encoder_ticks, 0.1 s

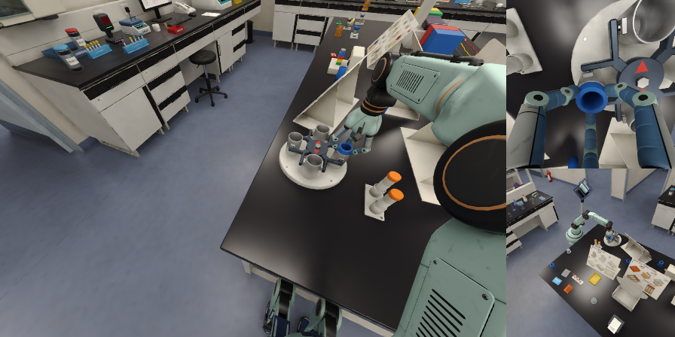R joints -10 27 66 -1 75 -40, 563 97 120, 0 1 -100, 65 76 1, 40, tips 0 -27 146, 26 15 146, -23 14 145. Torso joints 128. Base. Head 23 53. Camera 56 239 549, 55 23 -80, 39 -92 0
1936,2353,2802,2032,2903,1598,40,0,-27,146,26,15,146,-23,14,145,128,0,0,2048,2307,2654

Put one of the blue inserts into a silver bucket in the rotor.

1937,2356,2801,2033,2905,1597,27,0,-28,146,27,16,146,-24,15,145,128,0,0,2048,2307,2654
